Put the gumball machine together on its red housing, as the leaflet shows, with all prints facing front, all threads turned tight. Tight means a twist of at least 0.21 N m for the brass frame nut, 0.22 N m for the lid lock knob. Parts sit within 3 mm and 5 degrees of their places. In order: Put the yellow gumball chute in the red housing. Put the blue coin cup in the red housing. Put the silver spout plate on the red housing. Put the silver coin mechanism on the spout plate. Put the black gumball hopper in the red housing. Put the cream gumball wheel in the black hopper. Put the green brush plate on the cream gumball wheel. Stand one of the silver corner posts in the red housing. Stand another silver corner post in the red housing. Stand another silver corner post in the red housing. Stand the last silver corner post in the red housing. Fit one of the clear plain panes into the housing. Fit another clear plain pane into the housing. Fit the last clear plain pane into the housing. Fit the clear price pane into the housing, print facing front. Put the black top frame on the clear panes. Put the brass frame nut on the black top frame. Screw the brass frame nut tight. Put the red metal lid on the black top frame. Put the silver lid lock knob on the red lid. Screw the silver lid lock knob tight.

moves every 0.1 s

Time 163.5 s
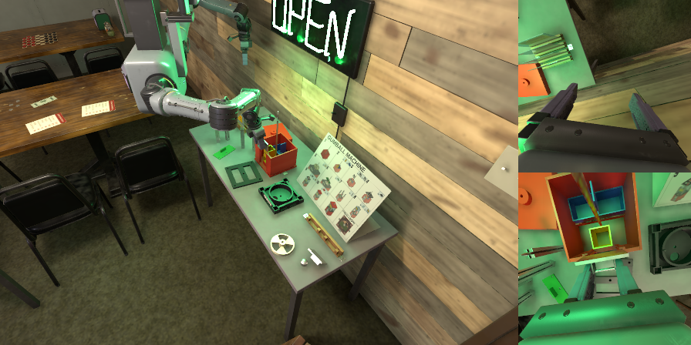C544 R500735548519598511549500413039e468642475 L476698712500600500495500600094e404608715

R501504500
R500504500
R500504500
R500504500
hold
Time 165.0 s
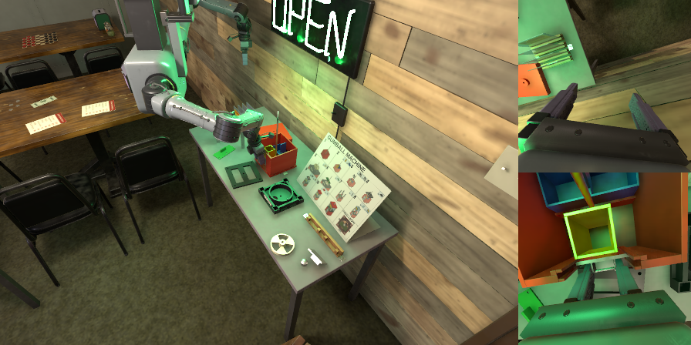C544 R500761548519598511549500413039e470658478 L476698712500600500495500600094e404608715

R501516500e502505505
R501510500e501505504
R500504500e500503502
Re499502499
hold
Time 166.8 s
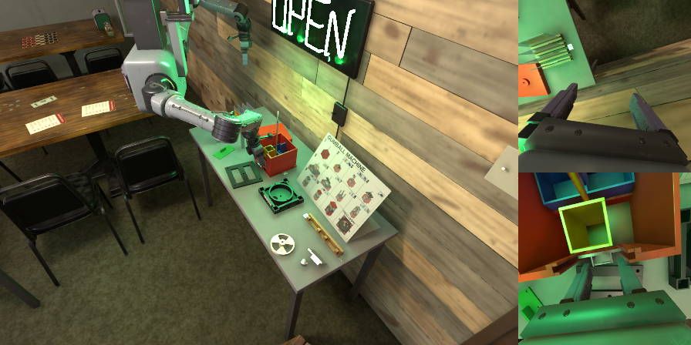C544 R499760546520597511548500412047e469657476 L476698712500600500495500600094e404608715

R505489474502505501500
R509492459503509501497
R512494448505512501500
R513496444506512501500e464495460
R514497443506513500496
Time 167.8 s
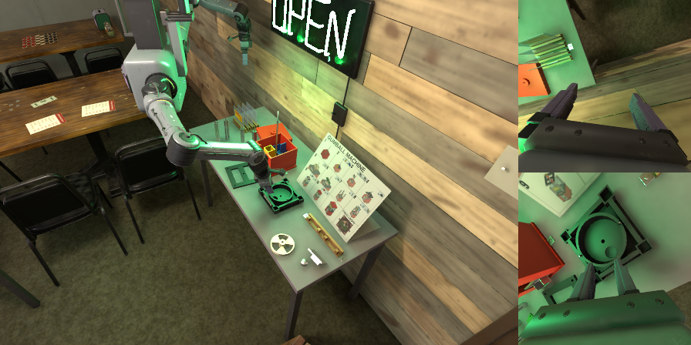C544 R513755489530593522497524403029e436655445 L476698712500600500495500600094e404608715

R519500445512530494500
R520500446513534492496
R521500445512534490500
R522500442509531489500
R522499441507527489500
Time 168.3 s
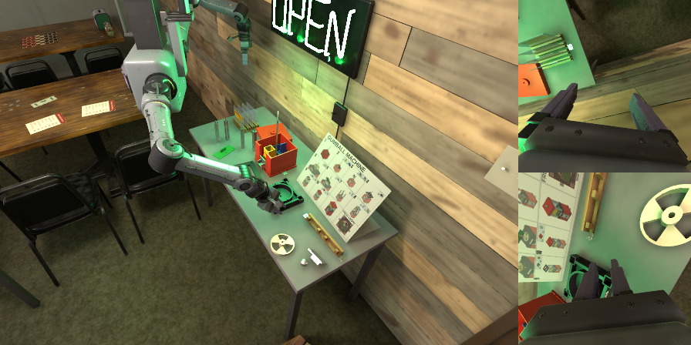C544 R525755458556581515451547427024e422658439 L476698712500600500495500600094e404608715

R522500442505523490500e500502500
R523501442503520491500
R524501444502519491500
R523503446501517492500
R522504451501515493500
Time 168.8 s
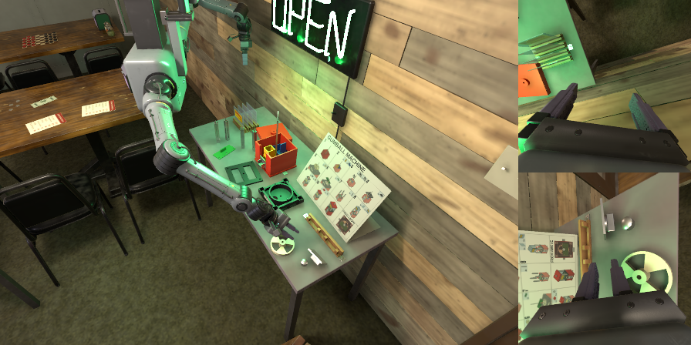C544 R535755429570572497438559449024e426661441 L476698712500600500495500600094e405608715

R519505465500511495500
R515506479500506497500
R509505492500503498500
R503502499
hold
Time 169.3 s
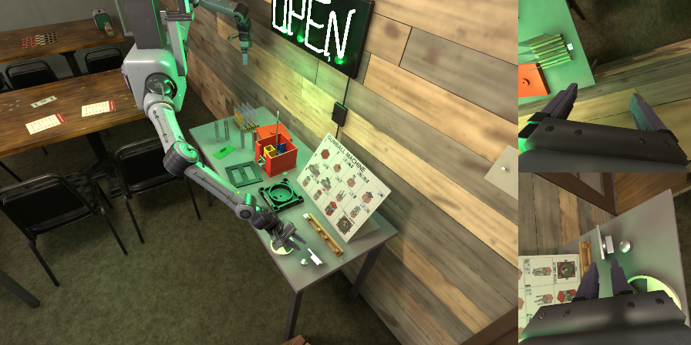C544 R541757417573568490436563456024e432666444 L476698712500600500495500600094e405608715

hold
hold
hold
hold
R512509500e517505510
R523517498e530517520
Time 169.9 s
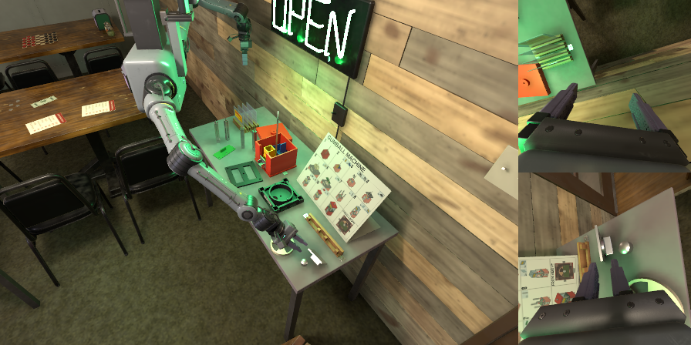C544 R543759417573568490435563456024e435667446 L476698712500600500495500600094e405608715

R528518499
R522520498500500500500
R512513499
hold
hold
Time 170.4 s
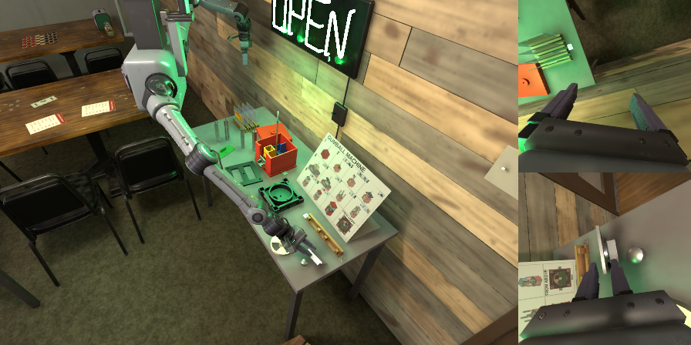C544 R553766416573568490436563456024e447677456 L476698712500600500495500600094e404608715

R500500499500500500476
hold
R500500501
hold
hold
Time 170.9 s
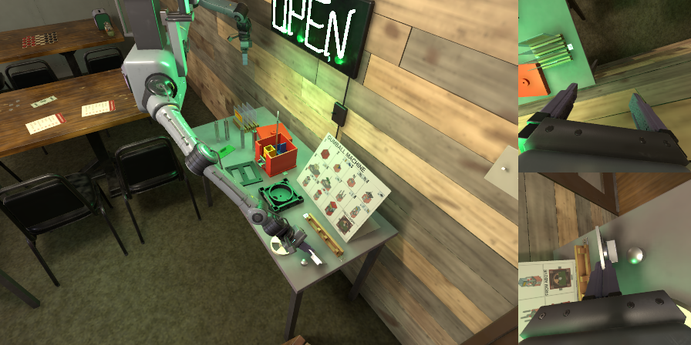C544 R552766417573568490436563456004e447677456 L476698712500600500495500600094e404608715

hold
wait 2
R500488500
R500477500
R498475499
R495480504
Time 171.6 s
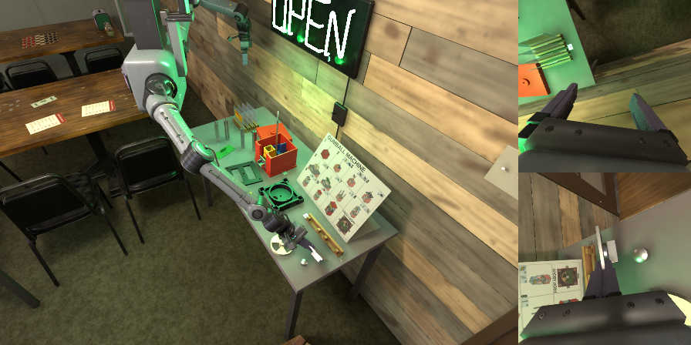C544 R552759417573568490436563456004e443671452 L476698712500600500495500600094e404608715

R485485515
R474490525
R465492532500501500500
R460493538
R458494541
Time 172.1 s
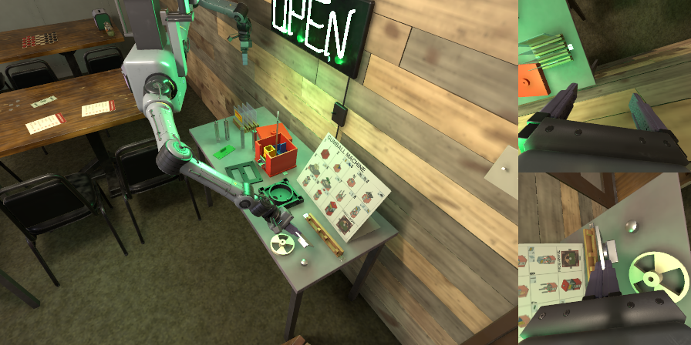C544 R537753431573568489435562457004e425661441 L476698712500600500495500600094e404608715

R457496542500500499500
R458497541500501499500
R458497541501502500500
R459499543501503500500
R460502543500504500500
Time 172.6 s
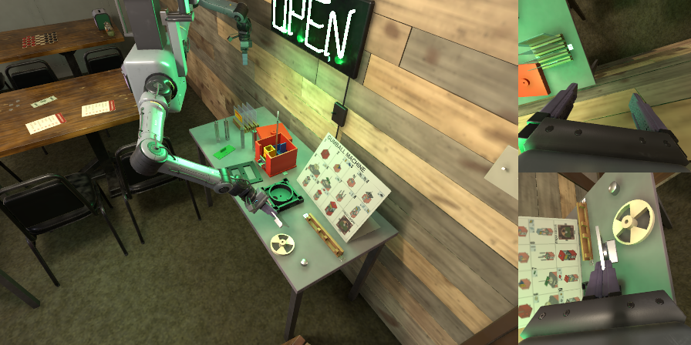C544 R514751454572568487434563459004e408657436 L476698712500600500495500600094e404608715

R460506543
R460508542500501500500
R461509539500501500500
R464511536
R474514526
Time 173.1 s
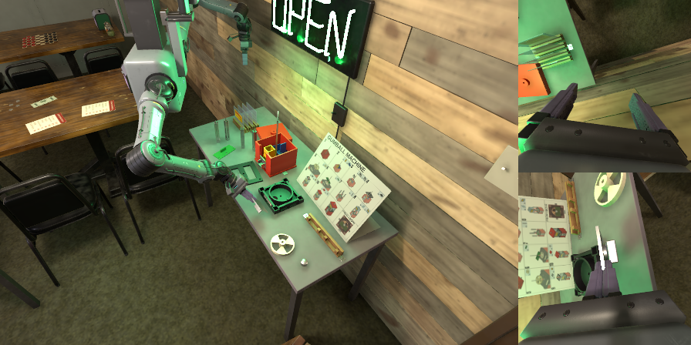C544 R494755475572568484432562461004e407658436 L476698712500600500495500600094e404608715

R485516515500501500500
R494518506
R499518501
R501511500
hold
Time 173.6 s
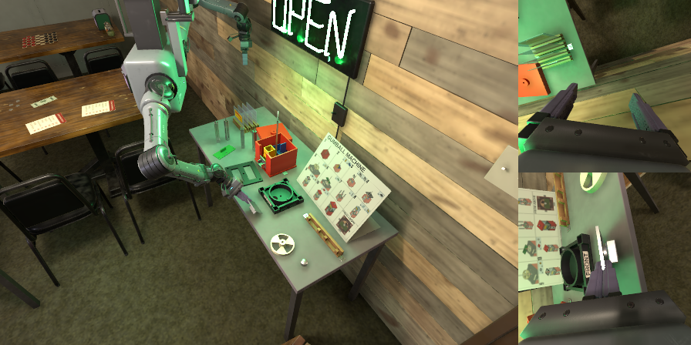C544 R488764481571568483432562462004e414664438 L476698712500600500495500600094e404608715

hold
hold
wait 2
R500500500500500499500
hold
hold
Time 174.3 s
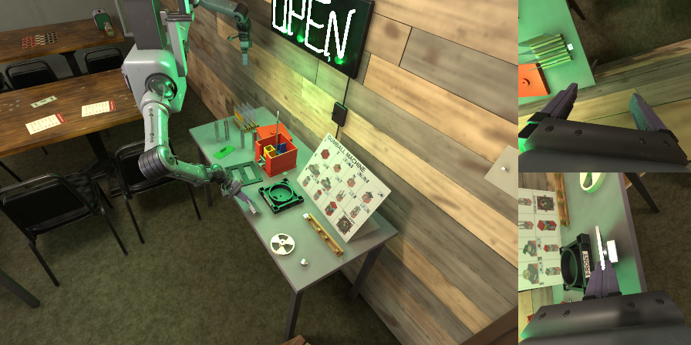C544 R488765481572568483432563462004e414665438 L476698712500600500495500600094e404608715

hold
R500499499501499500500
R500500498502497501500
R499500497503496502500
R498500497504495503500
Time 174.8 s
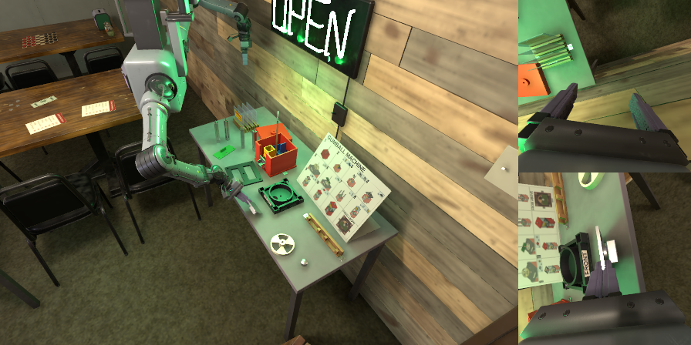C544 R488765480571570488432562461004e411663437 L476698712500600500495500600094e404608715

R498501497503496502500
R499502498502498501500
R500502499501499501500
R500502500
hold
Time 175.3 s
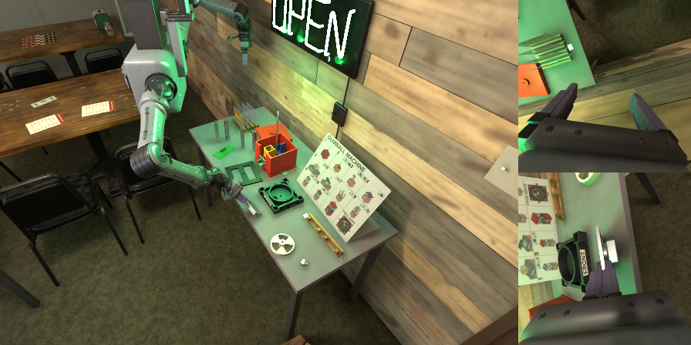C544 R487765479570571493433562460004e409661436 L476698712500600500495500600094e404608715

hold
R500501500501500501512
R500500500
hold
hold
hold
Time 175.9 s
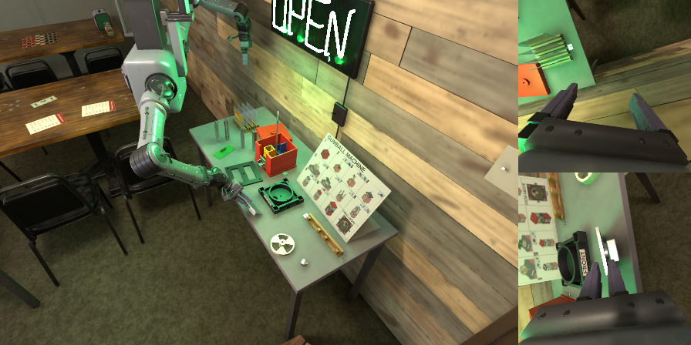C544 R487765480569572494432562461016e409660436 L476698712500600500495500600094e404608715

hold
hold
R500498500 L500498500
R500494500e500493500 L500494500e500494500
R500488500e501487500 L500488500e500488500
R500482500e500482500 L500482500e500483500
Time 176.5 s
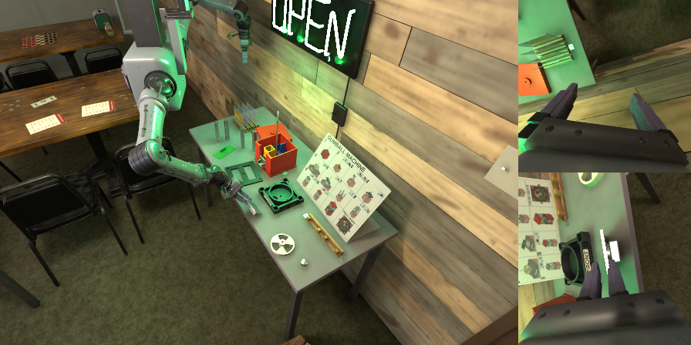C544 R487761480569572494432562461016e408657436 L476694712500600500495500600094e404605715

R500477500e498479499 L500478500e500479499
R500474500e496477499 L500474500e499477499
R500477500e498478500 L500477500e500479500
R499479501e500479500 L500479500e500479500
R500479501e500479500 L500479500e500479500
